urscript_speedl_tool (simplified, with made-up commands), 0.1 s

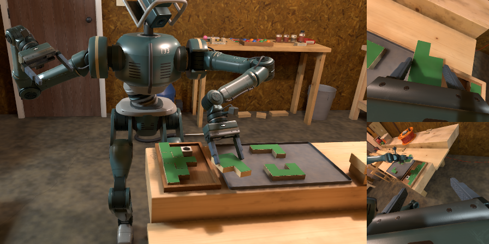R -421 303 1079, 73 51 -45, -61 21 -76, 110. L 174 514 925, 27 71 -65, -92 0 -38, 78. Base. Camera 602, 2 39 92, 100 -5 0

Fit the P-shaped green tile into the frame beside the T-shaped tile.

right: speedl(in_tool([0.000, 0.000, 0.000, 0.00, 0.00, 0.00]), a=5)
right: rq_move(0)
left: speedl(in_tool([-0.002, 0.039, -0.002, -0.51, 0.03, 0.42]), a=5)
left: rq_move(95)
set_base([0.000, 0.000, 0.00])
